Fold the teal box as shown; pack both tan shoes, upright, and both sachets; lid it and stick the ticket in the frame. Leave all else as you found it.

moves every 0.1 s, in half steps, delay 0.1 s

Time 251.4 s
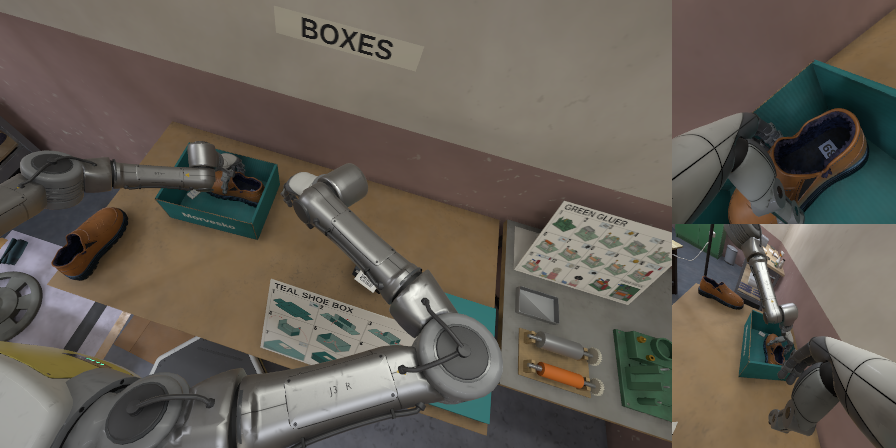C563 R493677346500600500427500568046t513519634i525582636m506582636r488582631e545609257 L426747411495599484470483406094t510503634i525395636m506391635r489394632e352660348

L499494504
L499478504
L499462506m500499500e495466515
L499452506e493458517
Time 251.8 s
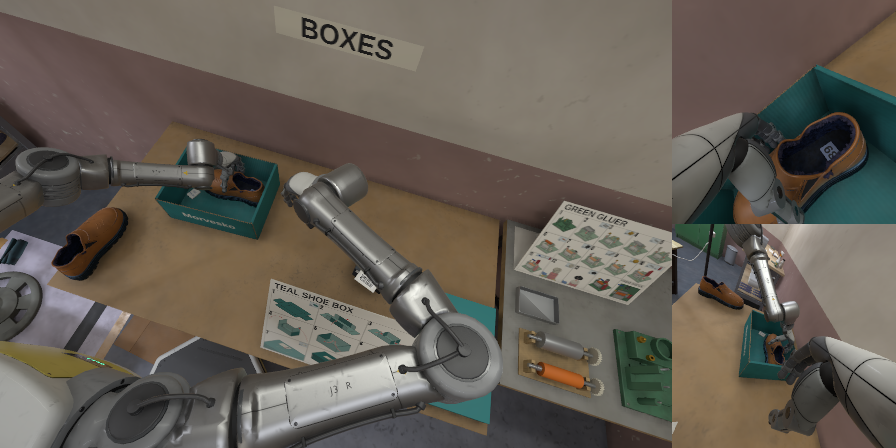C563 R493677346500600500427500568046t513519634i525582636m506582636r488582631e545609257 L426743411495599484470483406095t510503634i525395636m506390635r489394632e351658349

L497438504e490452521
L500424502m500501500
L500414502m500503500
L499410504m500504500
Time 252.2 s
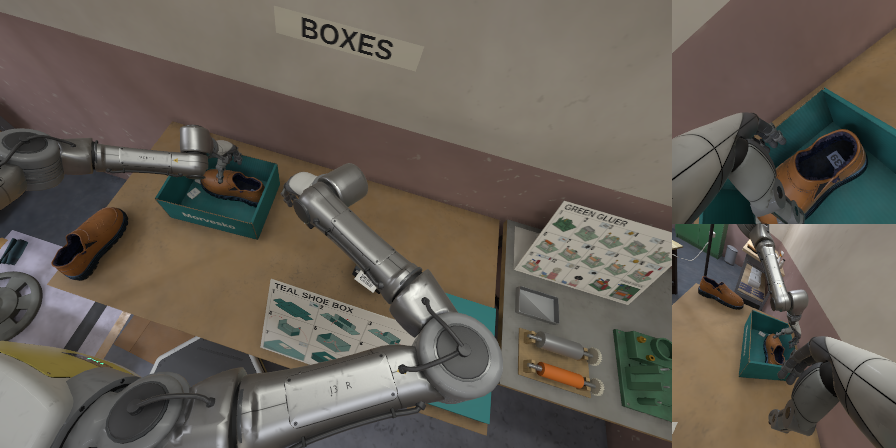C563 R493677347500600500427500568046t513519634i525582636m506582636r488582631e545609257 L426728411495599484470483406094t510503634i525395636m506390635r489394632e345649353

L497432504m500504500
L499470504
hold
hold
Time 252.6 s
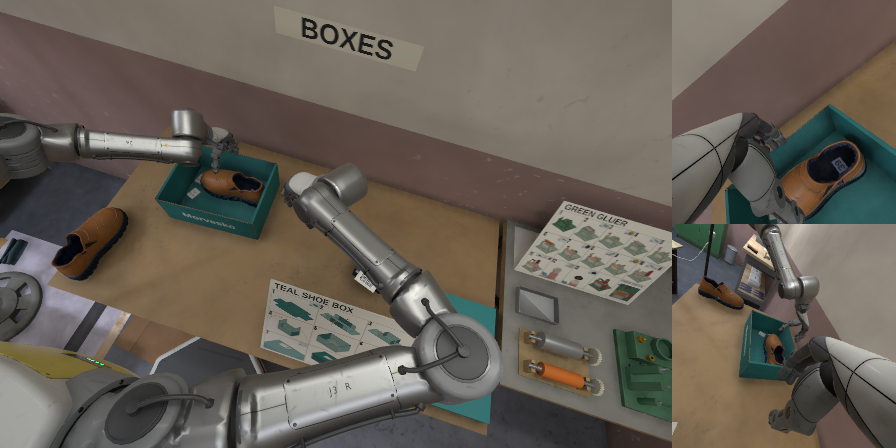C563 R492677346500600500427500568046t513519634i525582636m506582636r488582631e545609257 L426716411495599484470483406092t510503634i525395636m506394635r489394632e341641356

L500504502
L492502499500504500500t500502500i500498500m500498500r500498500
L459502480500516500500t499505500i500494500m500495501r500495500e458480505
L422502459500530500500t499506499m500494500r500494500
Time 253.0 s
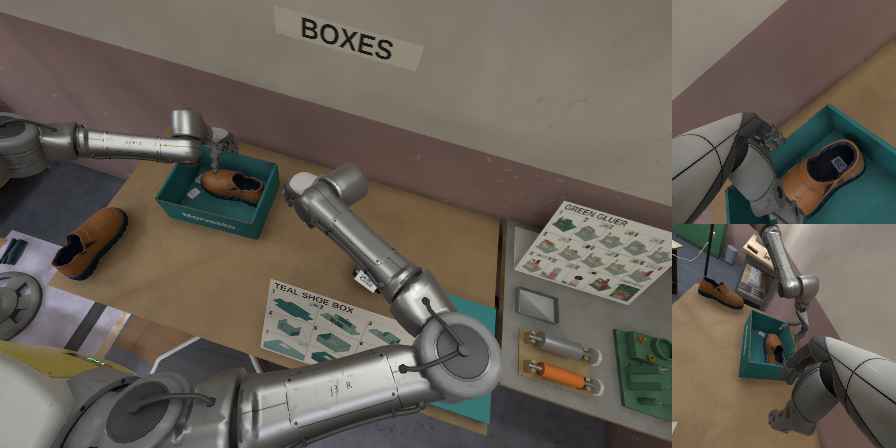C563 R493678347500600500427500568046t513519634i525582636m506582636r488582631e545609257 L425716410495599484467483407094t510504634i525393636m506393635r489393632e340641356

L403502450498536500500
L400502447496538499500i500499500
L402502447498538500500
L405502450498538500500e418466483
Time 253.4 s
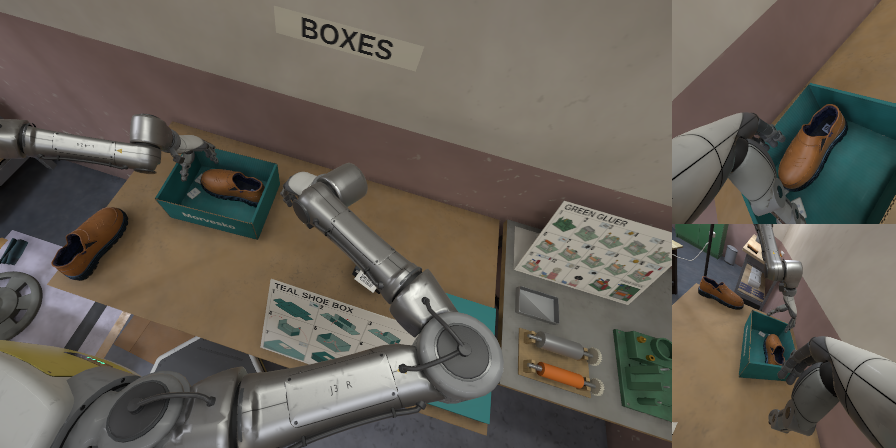C563 R492677346500600500427500568046t513519634i525582636m506582636r488582631e545609257 L404715399490599487444484419104t509509633i525388635m506388635r489388632e316637354

L409504451496538501500
L409504453496538501500
L409504453496538499500
L405502450496538499500
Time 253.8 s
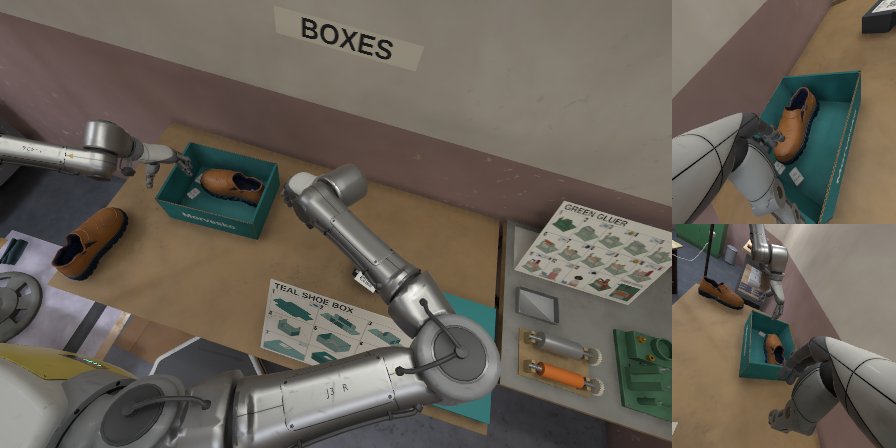C563 R493678347500600500427500568046t513519634i525582636m506582636r488582631e545610257 L382714386487599491421484441104t509509633i525388635m506388635r489388632e291628346

L404502448498538502500
L402502447498538502500
L404502448496538501500e444442459
L405502450496536501500e451440458
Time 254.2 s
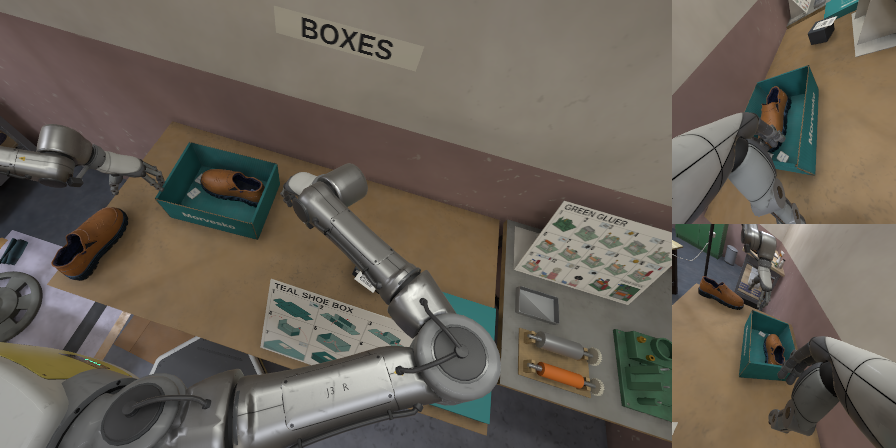C563 R492677346500600500427500568046t513519634i525582636m506582636r488582631e545610257 L361714373484599495407483466104t509509633i525388635m506388635r489388632e276618336

L405502452498536502500
L403502452498538502500
L401502451496538501500
L401502451496538501500
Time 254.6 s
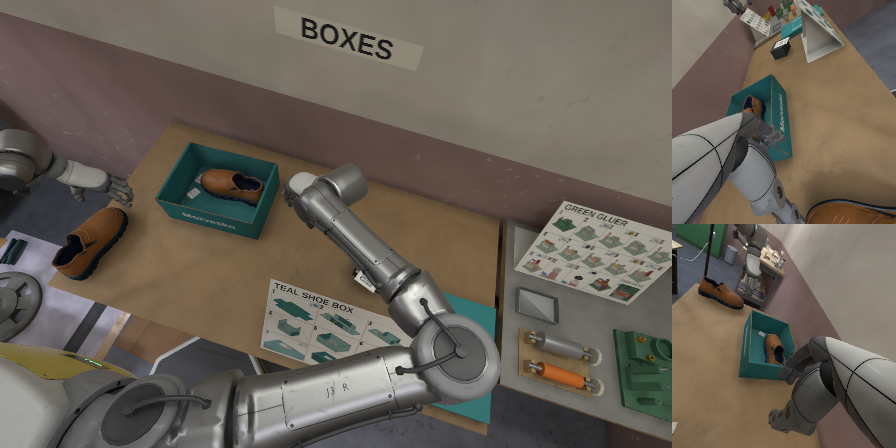C563 R493677346500600500427500568046t513519634i525582636m506582636r488582631e545610257 L343713363483599500402483489104t509509633i525388635m506388635r489388632e268610328

L401502451496538501500
L405506452496538501500
L422524461496532501500
L440540473498522502500
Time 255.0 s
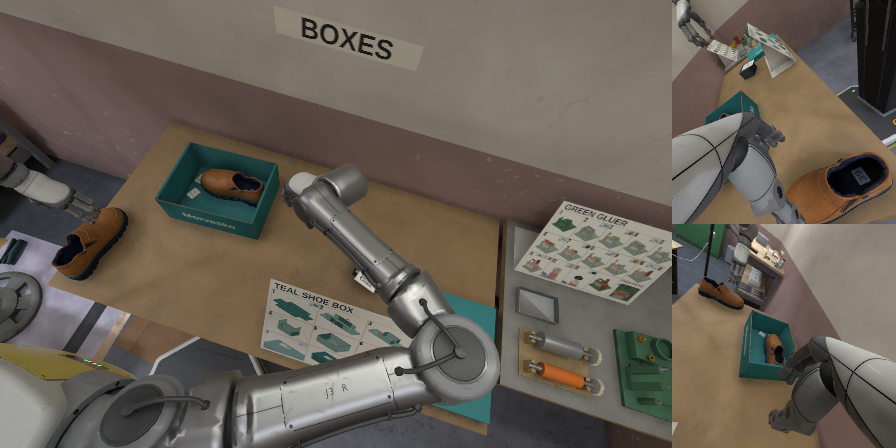C563 R492677346500600500427500568046t513519634i525582636m506582636r488582631e545610257 L323714352484599504403483517104t509509633i525388635m506388635r489388632e259605316

L465532490498512502500
L486514501
L493506505
hold
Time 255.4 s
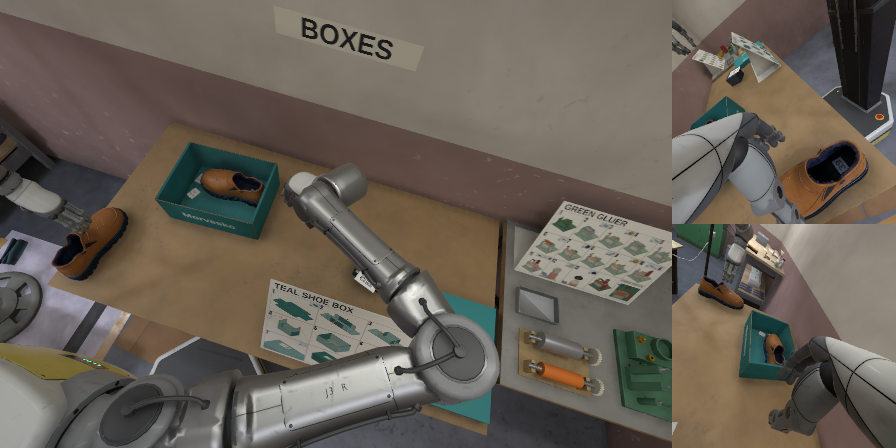C563 R492677347500600500427500568046t513519634i525582636m506582636r488582631e545610257 L318718349484599505405483524104t509509633i525388635m506388635r489388632e257606314

L493510503
L491540506
L488572510
L490584510e514530525
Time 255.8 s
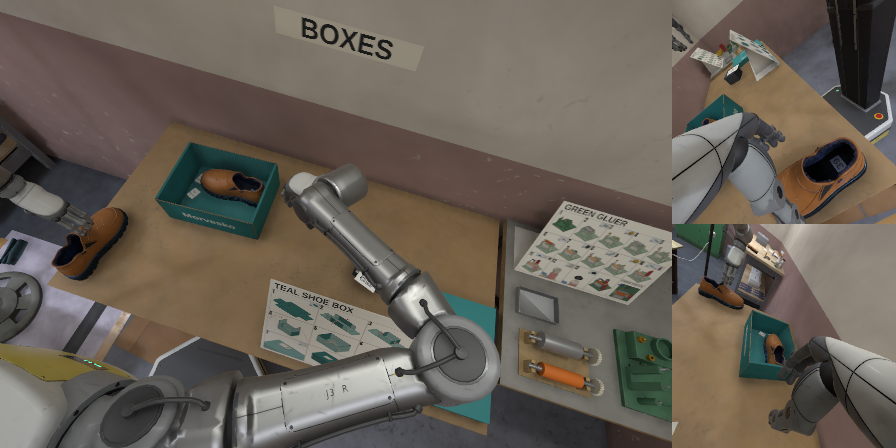C563 R492677346500600500427500568046t513519634i525582636m506582636r488582631e545610257 L317726349483599504405483524104t509509633i525388635m506388635r489388632e259611317

L490582508e514530523
L491576506e514532521
L491572506
L491562506502500502500
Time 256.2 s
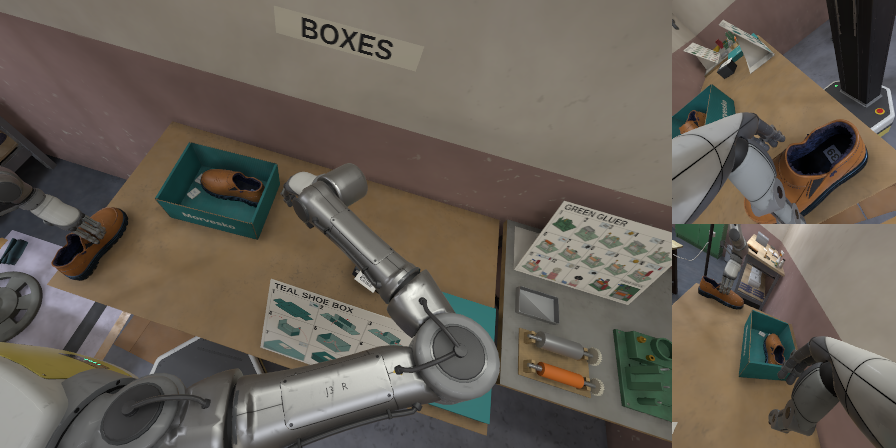C563 R492678347500600500427500568046t513519634i525582636m506582636r488582631e545610257 L317741349484599504404483524104t509509633i525388635m506388635r489388632e262619322

L493548507
L493528507
hold
L493506507
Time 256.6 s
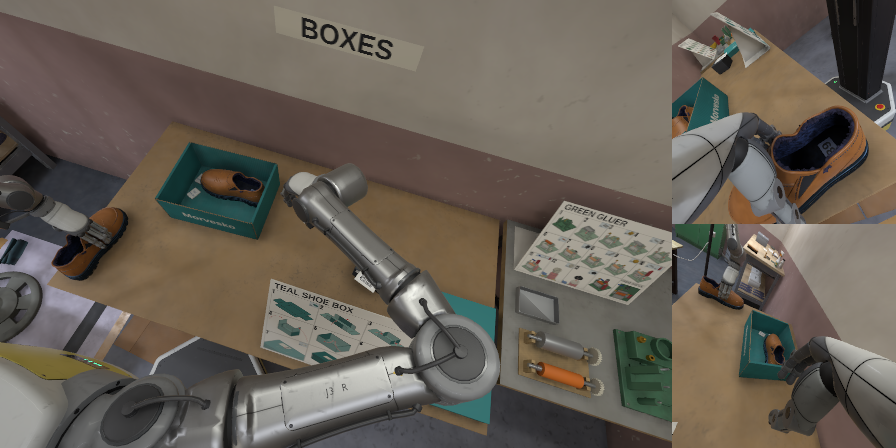C563 R492677346500600500427500568046t513519634i525582636m506582636r488582631e545610257 L316748349483598504405482524104t509509633i525388635m506388635r489388632e264625324

hold
Lt501495501i500501500m500502500r500501500
Lt501492501i500504500m500506500r500504500
Li500503500
Lt501495500i500500499m500506500r500504500
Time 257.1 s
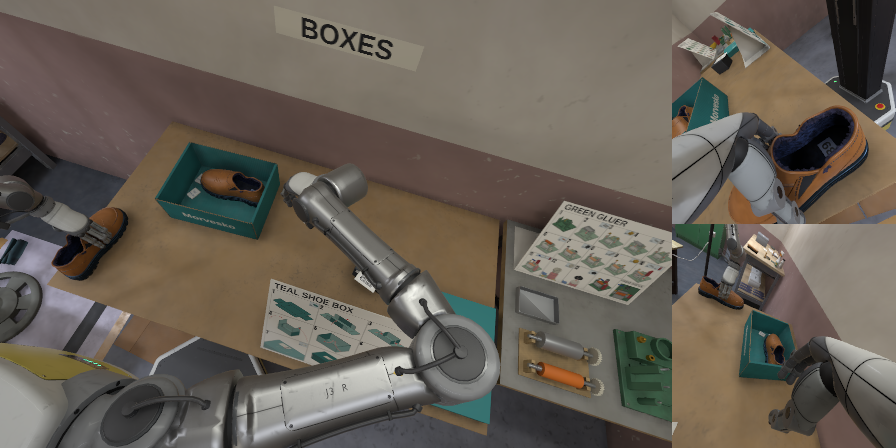C563 R492677346500600500427500568046t513519634i525582636m506582636r488582631e545610257 L316748349483598505405482524092t510502634i525396637m506393635r489391632e264625324

Lt501496500i500497498m500506500r500504500
Lt501496500i500492498m500506500r500504500
Lt501495500m500501500r500504500
Lt501495500i500492498r500499500
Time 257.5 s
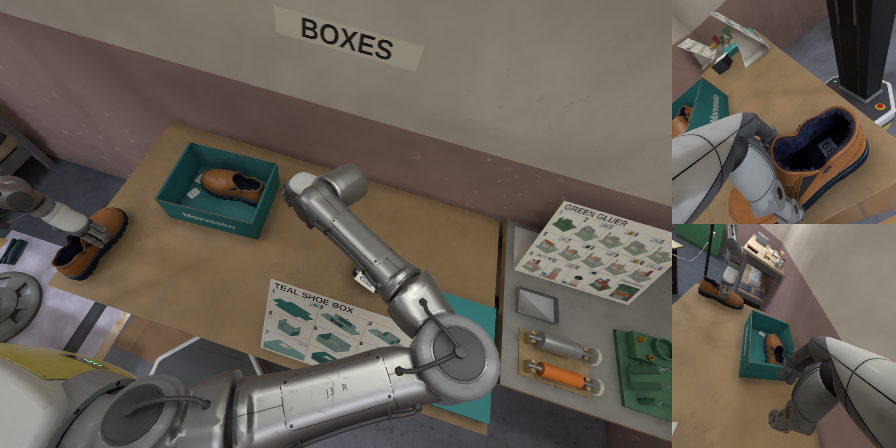C563 R493677346500600500427500568046t513519634i525582636m506582636r488582631e545610257 L316748349483598505405482524087t511498634i525393637m506397635r489394631e264625324

Lt501495500r500499500
Lt500499500m500501500r499500500
Lt500488500i500506502m500505500r500501500
Lt501476499i500514503m500509500r500503500
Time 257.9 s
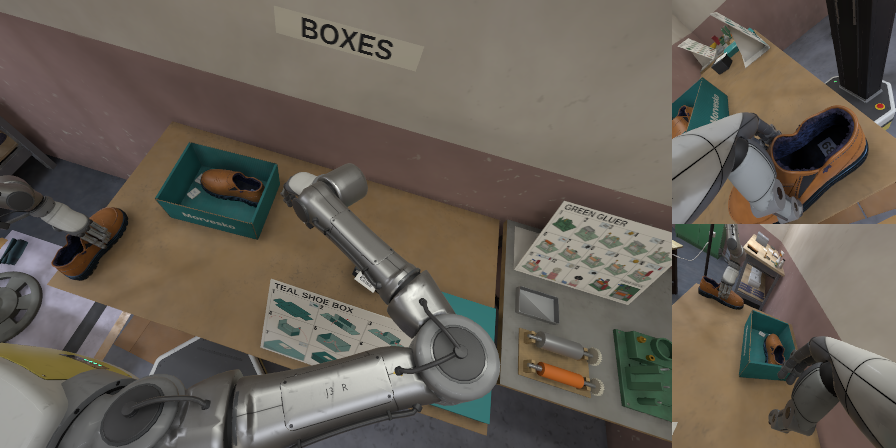C563 R492677346500600500427500568046t513519634i525582636m506582636r488582631e545610257 L316748349483598505405482524087t511495634i525388635m506396635r489393631e264625324

Lt502467497i499518504m500512500r500505501
Lt501469497i499514502m500512500r500506501
Lt502468495i499511501m500515499r500507501
Lt501468495r500506501
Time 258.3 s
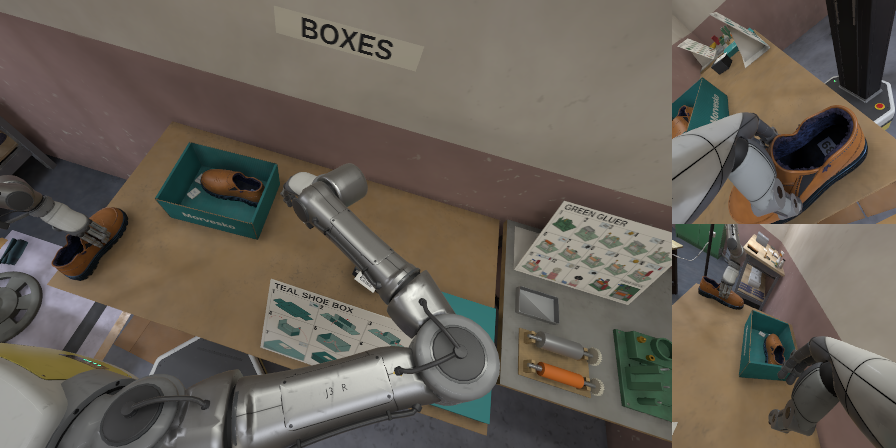C563 R492677346500600500427500568046t513519634i525582636m506582636r488582631e545610257 L316748349483598505405482524078t512492634i524399638m507396635r489394631e264625324

Lt501468495
L495504507t501468495
L495492507t501468496
L495476507t501468496
L493454507t501469496
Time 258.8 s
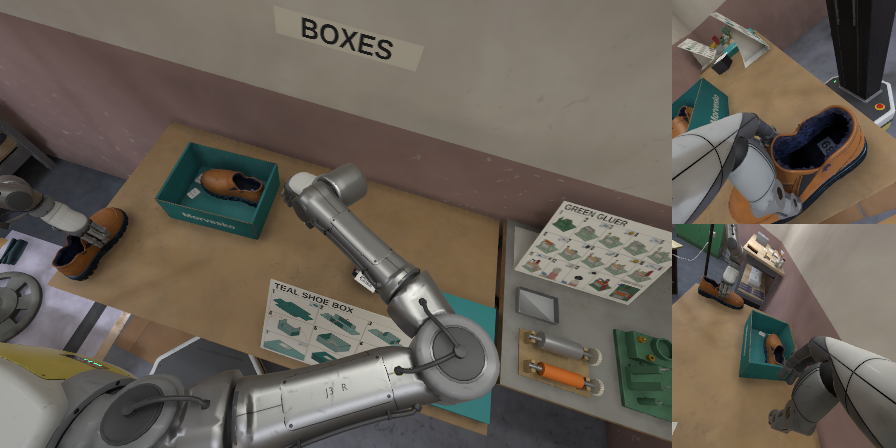C563 R492677347500600500427500568046t513519634i525582636m506582636r488582631e545610257 L316747349483598505405482524078t512492634i524398637m507396635r489394632e264625324

L495434505t501469496
L495422505t501469496e479432470
L495416505t500469496e480432466
L497414506498500498500t500469496e481438462
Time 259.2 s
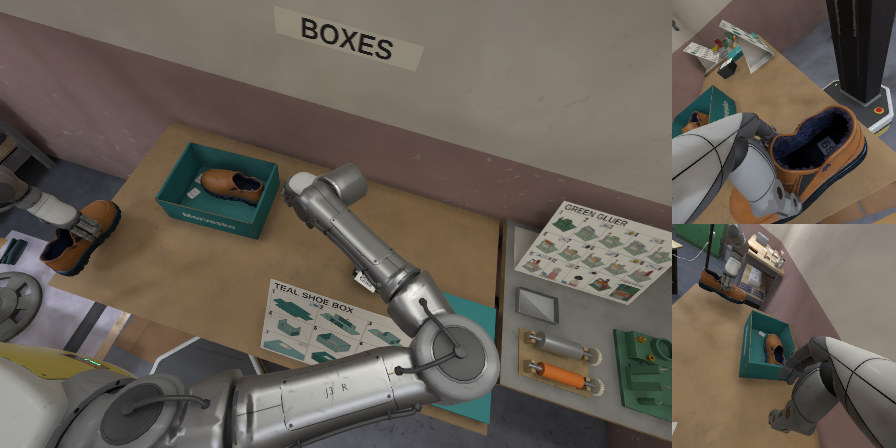C563 R492677346500600500427500568046t513519634i525582636m506582636r488582631e545610257 L316733349482598505405482524078t512492634i524398637m507396635r489394632e260615320

L499416506t500469496
L508422510498496500500t500469496
L524434515498490500500t500469496i500511502
L549460523498478500500t500469496
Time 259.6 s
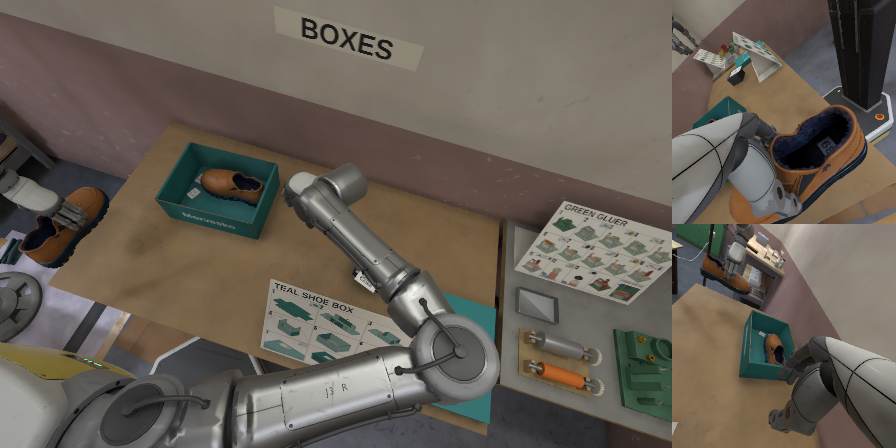C563 R492677346500600500427500568046t513519634i525582636m506582636r488582631e545610257 L318714350483598505404483523078t512492634i524398637m507396635r489394632e257604313

L569486533498468500500t500469495i500511501r501506500
L581498537500464500500t500469496
L583500538500464500500t500468496m499515500
L583500536500464498500t499468495
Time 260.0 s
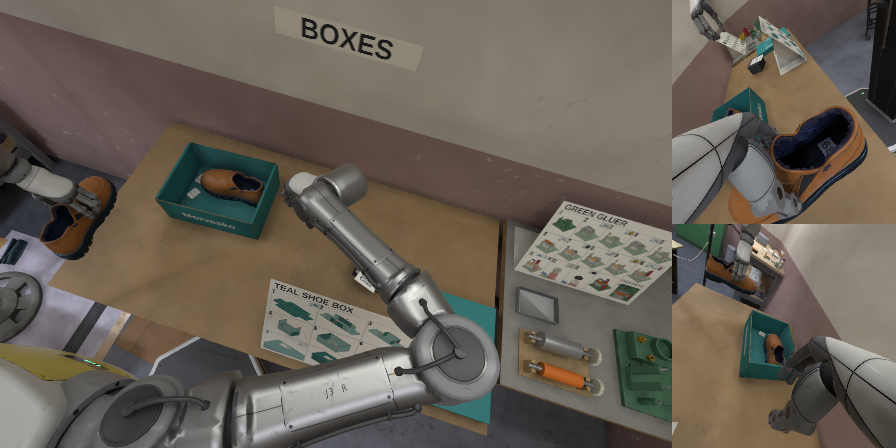C563 R493677346500600500427500568046t513519634i525582636m506582636r488582631e545610257 L332709355482598500402482502078t512492634i525399638m507396635r489394631e260604318

L581502535500462498500t499469495r500507501
L579500535503462496500t499469495e530530538
L578500539503464496500t499469495m500516499
L576500540500464498500t499469495
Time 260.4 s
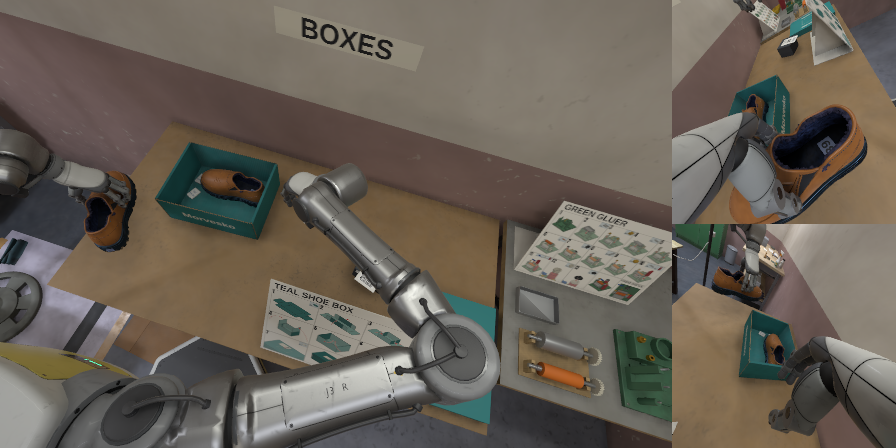C563 R492677346500600500427500568046t513519634i525582636m506582636r488582631e545610257 L350709362482598495405482474078t512491634i524398637m506396635r489394631e267610327

L576502540500462498500t499469495
L576502538502462498500t499469495
L576502538502464498500t499469495
L576502538502464498500t499469495
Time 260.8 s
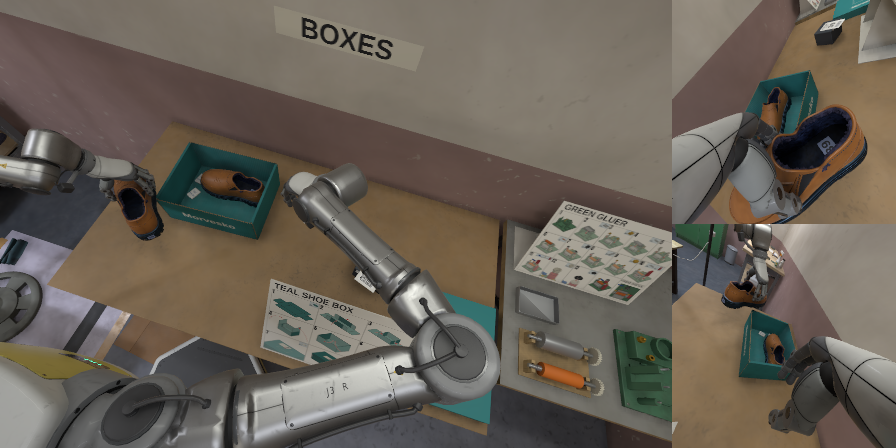C563 R493677347500600500427500568046t513519634i525582636m506582636r488582631e545610257 L367709369485598490416482448078t512491634i525398637m506396635r489394631e276619336

L577502536502464500500t498469495
L579502535502462500500t498469495
L582502531500462498500t498469495e585532544
L582502529500464498500t498469495e592528541
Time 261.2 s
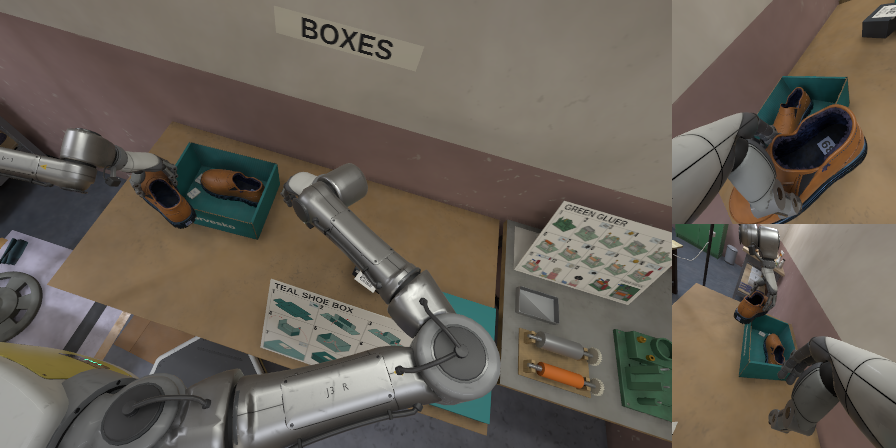C563 R493677347500600500427500568046t513519634i525582636m506582636r488582631e545610257 L387708377489598486437482425078t512491634i525398637m506396635r489394631e293630347

L584500528502464500500t498469495e599528538
L585500522502464500500t498469495e607522536
L586502518502464500500t498469495
L588500518502462500500t498469495
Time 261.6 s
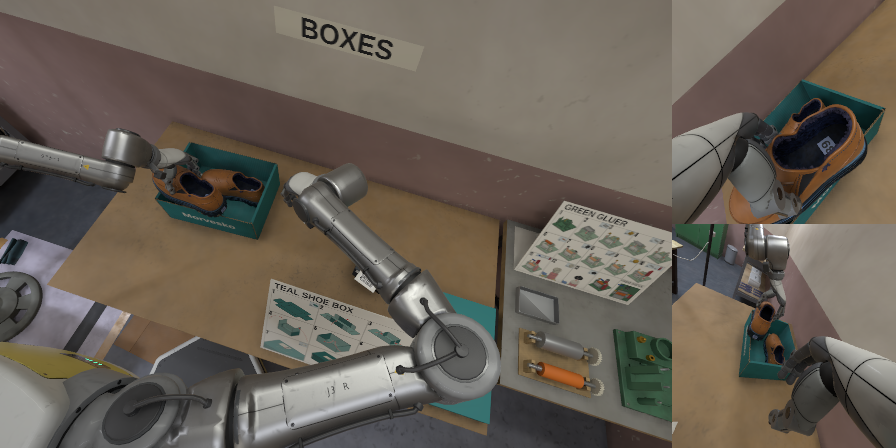C563 R493678347500600500427500568046t513519634i525582636m506582636r488582631e545610257 L403708382493598484457482412078t512491634i525398637m506396635r489394631e307634352

L582502517500464500500t498469495
L549502509500480500500t498469495
L516502503502494500500t497469495
Lt497469495
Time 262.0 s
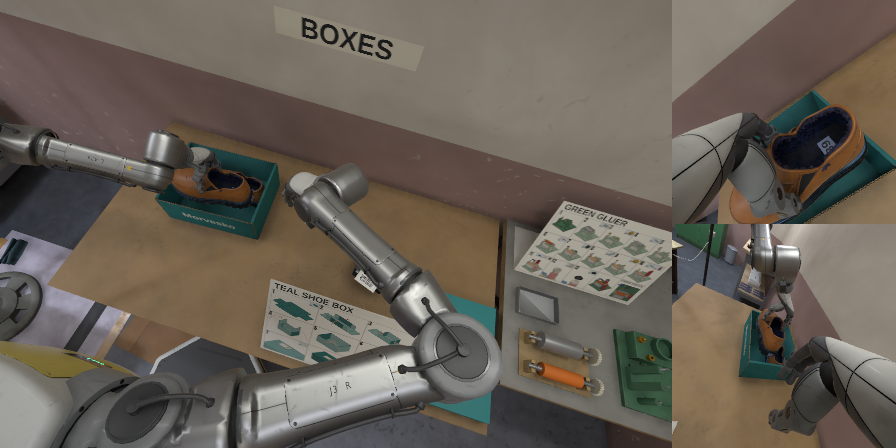C563 R493678347500600500427500568046t513519634i525582636m506582636r488582631e545609257 L420708385496598482479482404078t512491634i525398637m506396635r489394631e325638356

Lt497469495
Lt497469495
Lt497469495
L501514506t497469495
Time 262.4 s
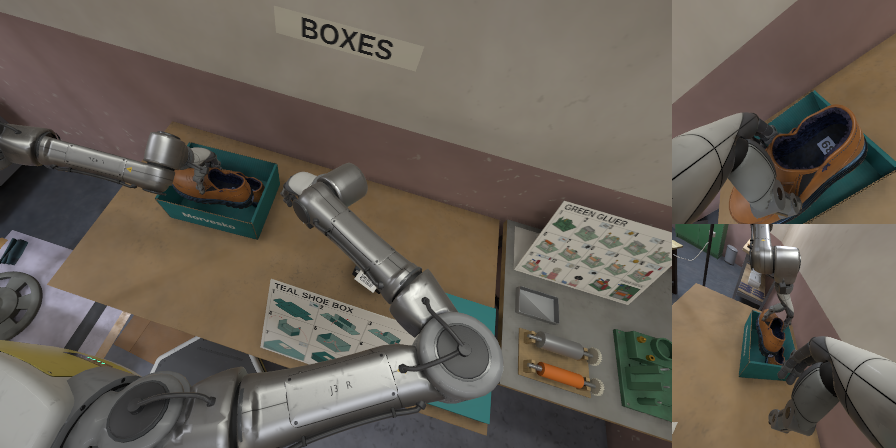C563 R492677346500600500427500568046t513519634i525582636m506582636r488582631e545609257 L419708384496599483479483404078t512491634i525398637m506396635r489394631e325639356

L504536511t497469495i500511501
L502554511t497469495e531522498
L501562506t497469495e527528495
L499564504t497469495e526534493
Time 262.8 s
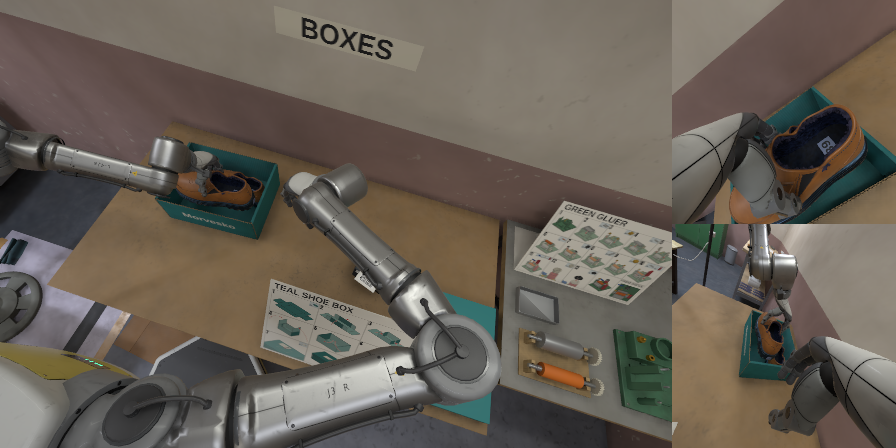C563 R493677346500600500427500568046t513519634i525582636m506582636r488582631e545609257 L420715385496598483479482404078t512491634i525398637m506396635r489394631e327642355

L498564502t497469495e526534493
L496562499t496469495e528532493
L496562501t496469495e530532491
L498562502t496469495
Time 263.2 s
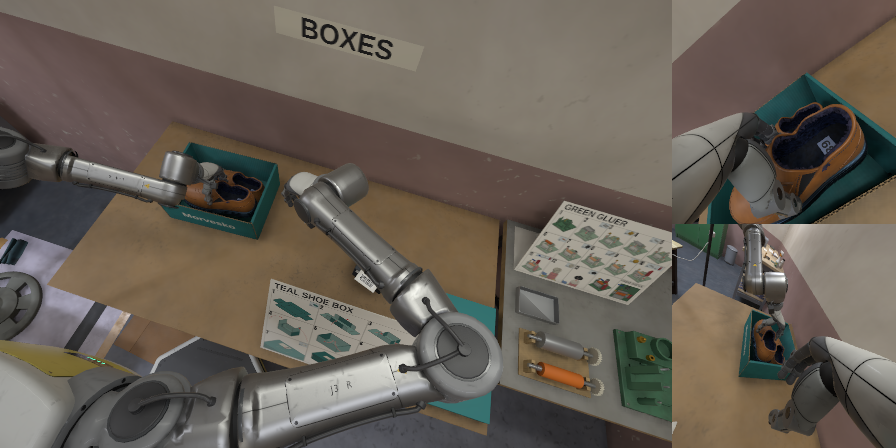C563 R493678347500600500427500568046t513519634i525582636m506582636r488582631e545610257 L420729385496598483479482404078t512491634i525398637m506396635r489394631e329650353

L500564502t496469495
L500556502t496469495
L502540502t496469495r501507501
L499528504t496469495
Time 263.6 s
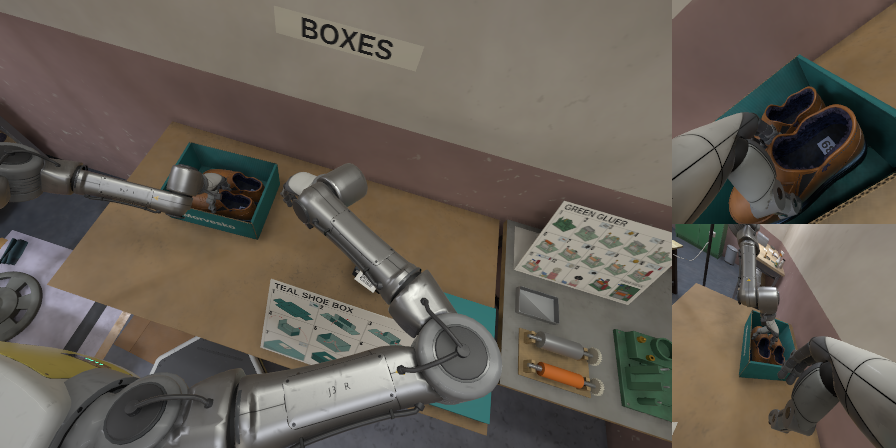C563 R492677346500600500427500568046t513519634i525582636m506582636r488582631e545609257 L420742385496598483479482404078t512491634i525398637m506396635r489394631e332658350

L499526504t496469495m500515499
L500520502t496469495r500506501
L497510504t496468495
Lt496468495
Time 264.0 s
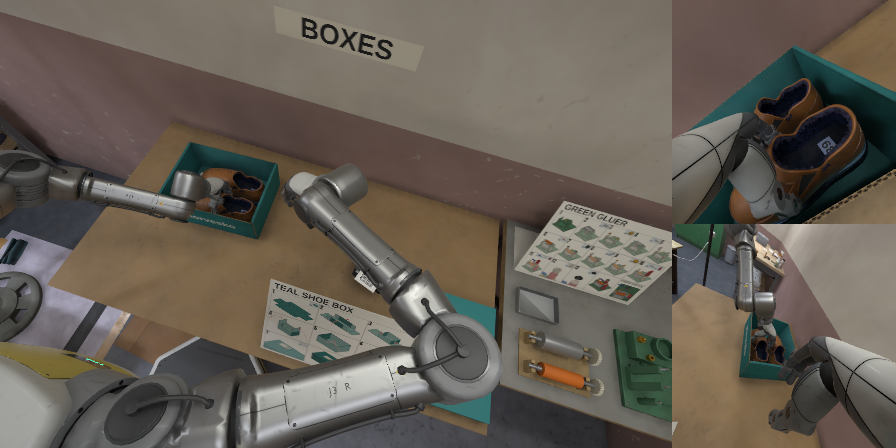C563 R493677346500600500427500568046t513519634i525582636m506582636r488582631e545610257 L420747385496599483479483404078t512492634i525399637m507397635r490394631e333661348

Lt496468495
Lt496468495
L499504506t497484499i500505501m500507500r500503500
Lt500500499i499500500m500500501r500501500
Lt500501500i500499500m500499500r500499500
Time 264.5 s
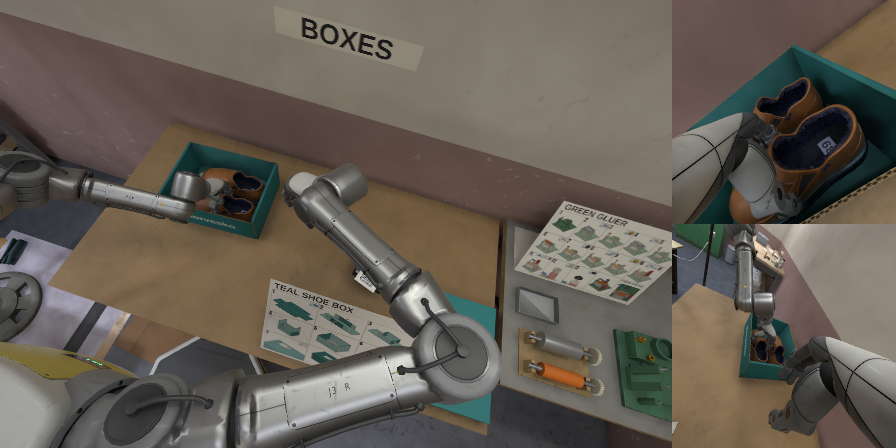C563 R493677346500600500427500568046t513519634i525582636m506582636r488582631e545610257 L420747385496599483479483404078t512492634i525399637m507397635r489394632e333662348

hold
Lt500500501i500498500m500498499r500498500
Li500498500r500498500
Lt500503500i500497500m500493500r500495500
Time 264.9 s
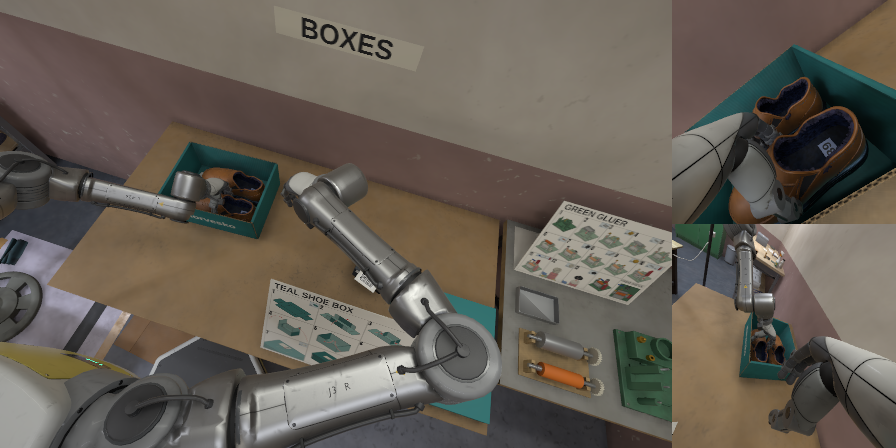C563 R493677346500600500427500568046t513519634i525582636m506582636r488582631e545610257 L420747385496599483479483404082t511495634i525397637m507396636r489393631e333662348

Lt499505500i500495499m500491500
Lt499507499i500494498m500491499
Lt499506500m500492499r499500500
Lt500503500i500496499m500493499r499502500
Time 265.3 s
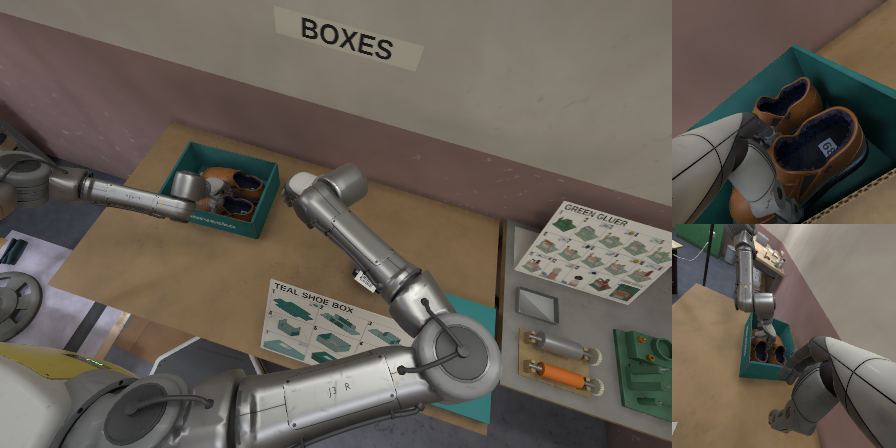C563 R493677346500600500427500568046t513519634i525582636m506582636r488582631e545610257 L420747385496599483479483404091t510500634i525393636m507391636r489388632e333662348

Lt500501500m500494499
L500496502i500497499r500503500
L500480502m500496498e508478510
L497464504i500501500r500503500e505468515
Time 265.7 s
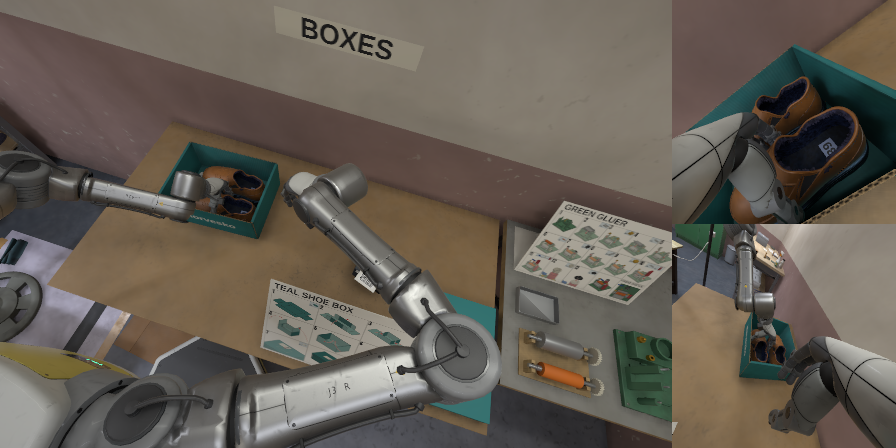C563 R493677346500600500427500568046t513519634i525582636m506582636r488582631e545610257 L420746385496599483479483404096t510501634i525390636m507387635r489391632e333661349

L497458504i500500499m500500499r500503500
L500446502i500500499m500504501r500503500
L498430502i501498498m500506501
L500420502t500499500i501495498m500506501e505446519
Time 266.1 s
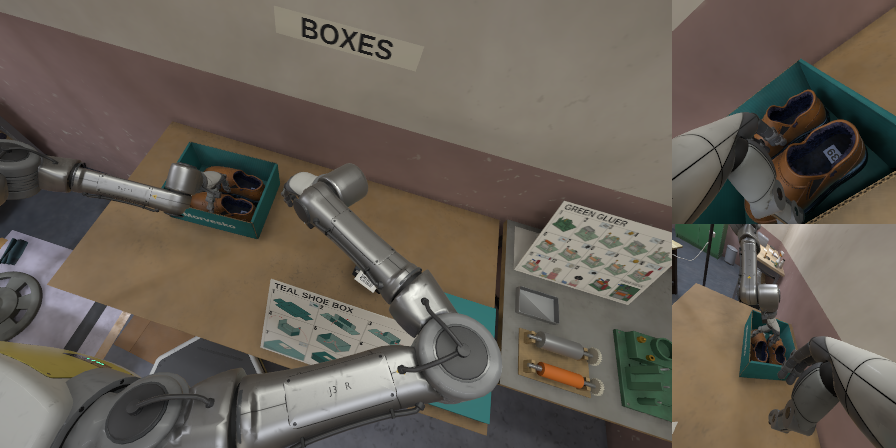C563 R493677347500600500427500568046t513519634i525582636m506582636r488582631e545610257 L420736385496599484479483404095t510502634i524396637m507386634r489394632e330655351

L499416504i501498498m500504500r500501500e507440520
L499416504m500503500e509440518
L499416504m500503500
L499438504i500500499m500503500
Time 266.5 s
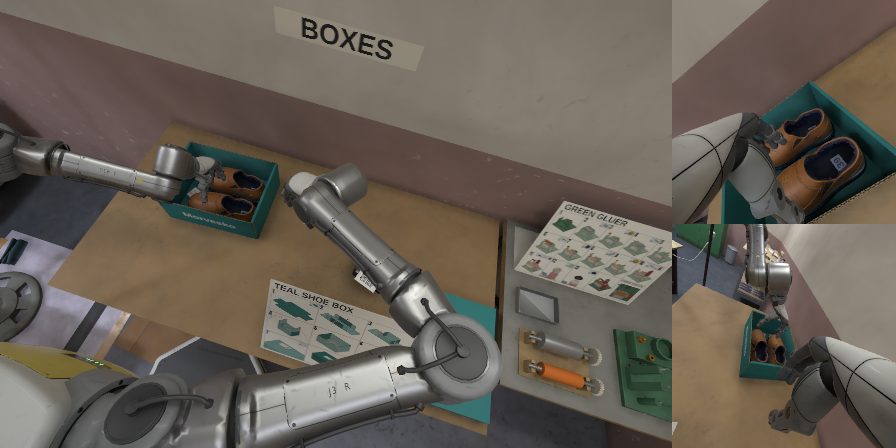C563 R492677346500600500427500568046t513519634i525582636m506582636r488582631e545610257 L420717385497599484479483404091t510501634i525396636m506392635r489396631e327643355

L500472502m500503500
hold
hold
hold
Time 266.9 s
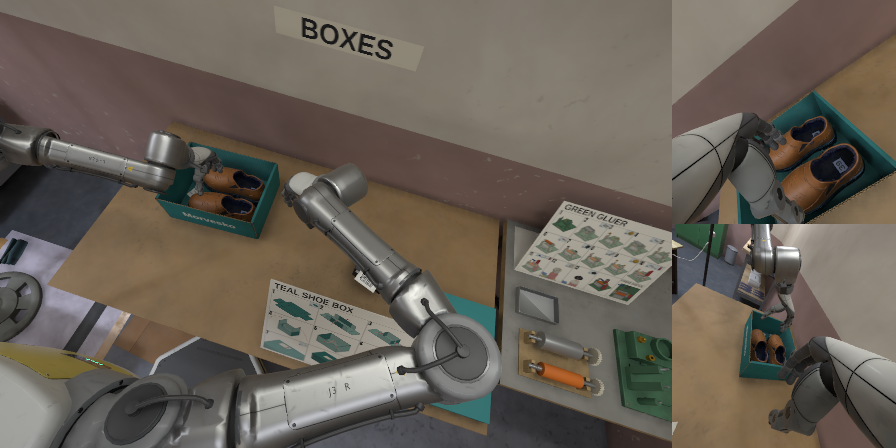C563 R493677346500600500427500568046t513519634i525582636m506582636r488582631e545610257 L420708385496599483479483404089t510501633i525396635m506396635r489396631e326638356

B501498498
B503492491
L501504504 B506484481
B510476471
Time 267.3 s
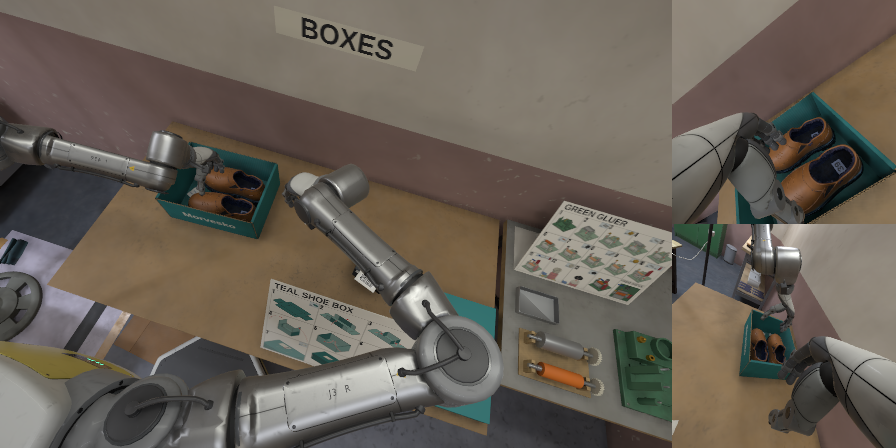C563 R494677345501600500428500569046t513519634i525582636m506582636r488582631e547610255 L422708385496599483478483404089t510501633i525396635m506396635r489396631e329638357

B513469461
B516462453
B518456446
B519450439
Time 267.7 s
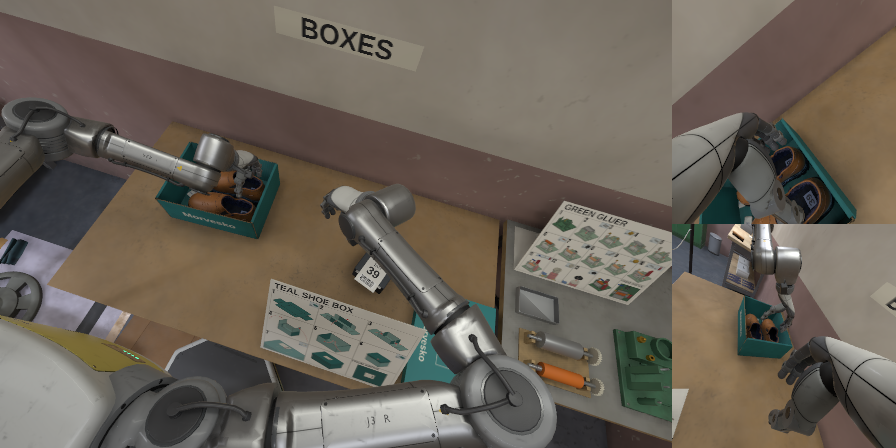C563 R521679338500600499436501577046t513520634i525582636m506582636r488582631e564609237 L454710385495598483467482407089t510501633i525396635m506396635r489396631e360638365

B520444432
B521440427
B522438425
B523437424
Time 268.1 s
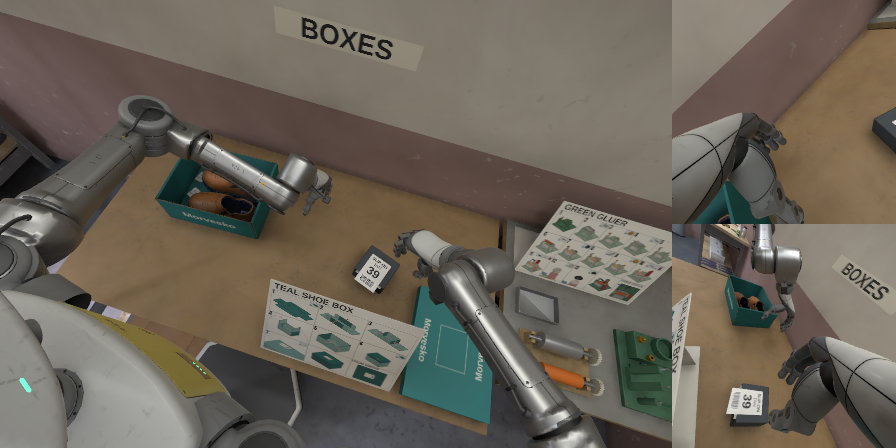C563 R567678308500600500453500588046t513520634i525582636m506582636r488582631e587608201 L511708368491599485449483416089t510501633i525396635m506396635r489396631e415638370

B523437424
B522439425
B521441428
B520444432
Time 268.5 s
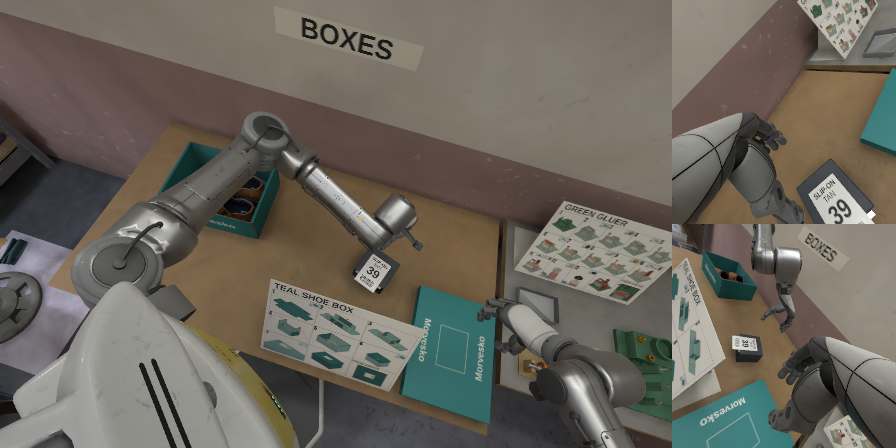C563 R611678267500600500475500597046t513520634i525582636m506582636r488582631e605608158 L570709339487598487431482430089t510501633i525396635m506396635r489396631e476638363

B520448437
B518455445
B515461452
B513467460
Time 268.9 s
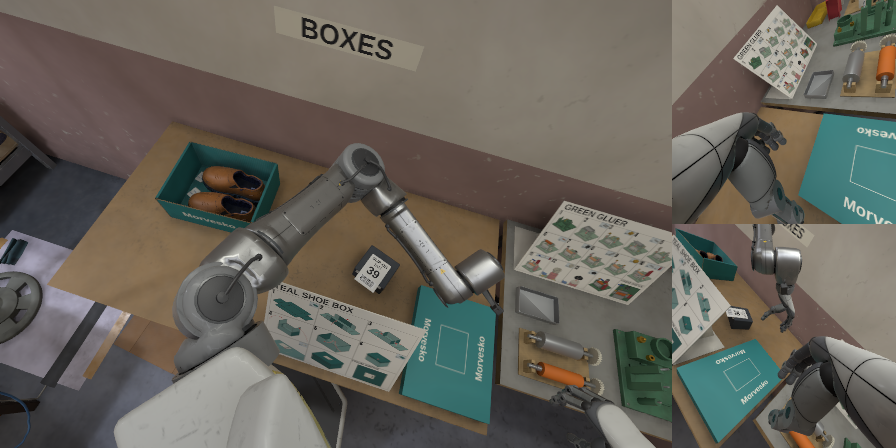C563 R639678225500600500494500600046t513520634i525582636m506582636r488582631e612608121 L613709304485598491419482444089t510501633i525396635m506396635r489396631e525638346

B510475470
B507483479
B503492489
hold
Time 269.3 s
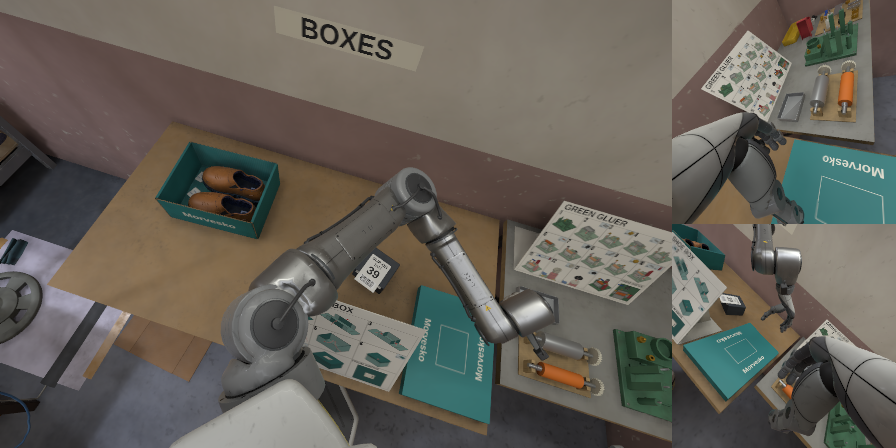C563 R649678203500600500503500600046t513520634i525582636m506582636r488582631e613608101 L631709283484598492414482453089t510501633i525396635m506396635r489396631e548638334

hold
hold
hold
hold
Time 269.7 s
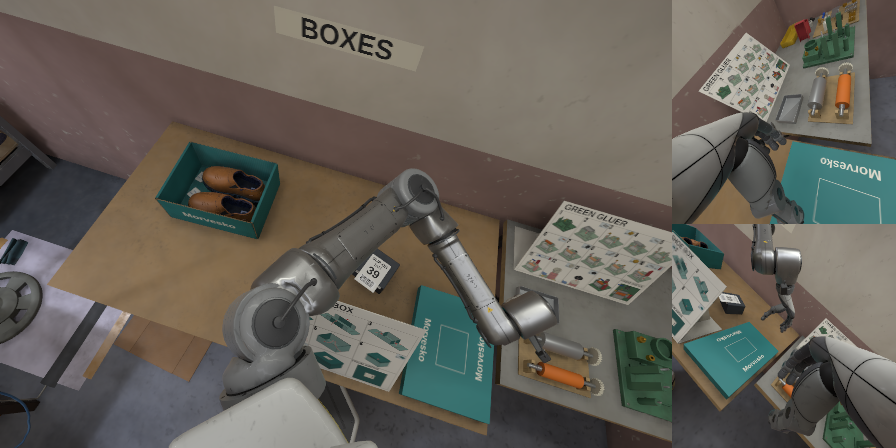C563 R649678203500600500504500600046t513520634i525582636m506582636r488582631e613608100 L631709283485598492413483453089t510501633i525396635m506396635r489396631e549638333

hold
hold
hold
hold
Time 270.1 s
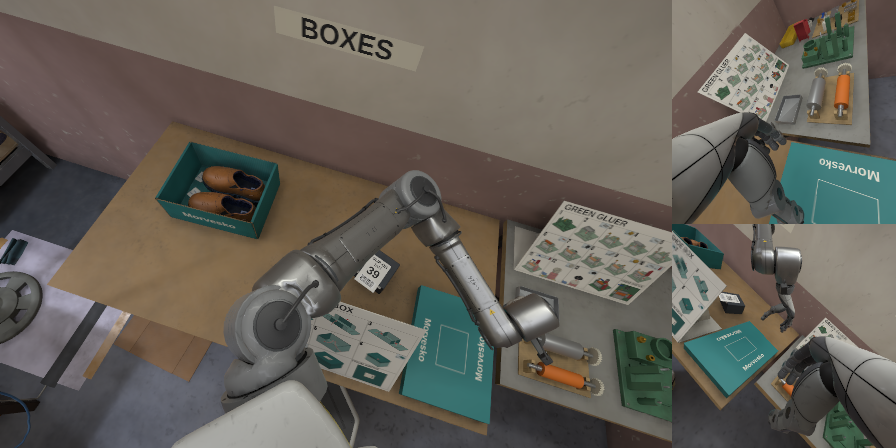C563 R650678202500600500504500600046t513520634i525582636m506582636r488582631e612608100 L632709282484598492413482453089t510501633i525396635m506396635r489396631e549638333

R495502505500502500500 L493500505
R492522523500516500500t500497500i500503500m500504500r500503500 L480504519501500496500
R484540544500530500500t499493500i500507500m500507500r500507500 L463510536503500494500
R480548555500536500500t498490500i500510500m500510500r500510500 L453514548503500494500
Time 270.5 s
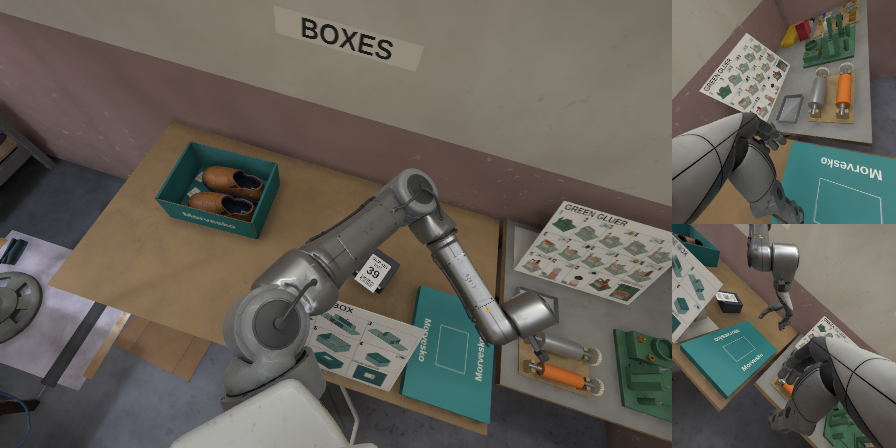C563 R649680204500600500509500600047t513519634i525582636m506582636r488583631e613609101 L630709284486599492413484453089t510501633i525396635m506396635r489396631e547638334

R481548558500536498500t498489500i500511500m500511500r500511500 L452512550503500494500
R490550553500538498500t498489500i500511500m500511500r500511500 L455514547503500494500e453506532
R495550548502538498500t498489500i500511500m500511500r500511500 L455514545503500494500e451502532
R498550544502536498500t499491500i500508500m500508500r500509500 L455512545503500494500e450500531
